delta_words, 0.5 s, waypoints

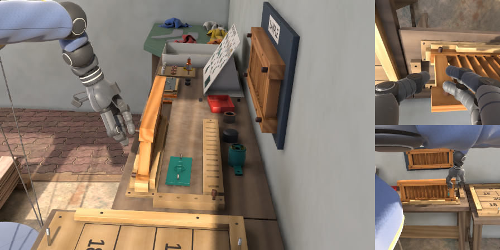R -156 536 1115, 42 90 9, 2 -10 99, 26, tips 0 -25 177, 15 24 178, -15 21 176. Base. Camera 698, 2 41 91, 100 -4 0

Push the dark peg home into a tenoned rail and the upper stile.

R left 3 up 1 near 3 cw 1 open 2t500500500i500500500m500505503 B500500500
